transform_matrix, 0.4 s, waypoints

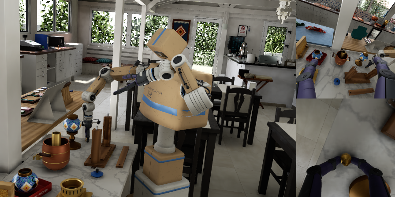R 309 -499 17, 0 0 -100, 20 98 0, 19, tips 0 -17 145, 0 18 146. L 377 121 530, 58 -71 -40, -61 -71 35, 126, tips 0 75 146, 0 -74 147. Base. Camera 977 1363 792, -51 -83 -22, -86 50 8
right matrix: -0.980 0.198 0.000 0.309 0.198 0.980 -0.002 -0.499 -0.001 -0.002 -1.000 0.017; gripper: 0.019; thumb: 0.000 -0.017 0.145; index: 0.000 0.018 0.146
left matrix: 0.532 -0.613 0.585 0.377 -0.040 -0.708 -0.705 0.121 0.846 0.352 -0.401 0.530; gripper: 0.126; thumb: 0.000 0.075 0.146; index: 0.000 -0.074 0.147
base: 0.000 0.000 0.000

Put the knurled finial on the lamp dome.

right matrix: -0.980 0.198 0.001 0.310 0.198 0.980 -0.001 -0.499 -0.001 -0.001 -1.000 0.041; gripper: 0.004; thumb: 0.000 0.003 0.137; index: 0.000 -0.012 0.131
left matrix: 0.531 -0.613 0.585 0.377 -0.040 -0.707 -0.706 0.121 0.847 0.351 -0.400 0.531
base: 0.000 -0.001 0.000
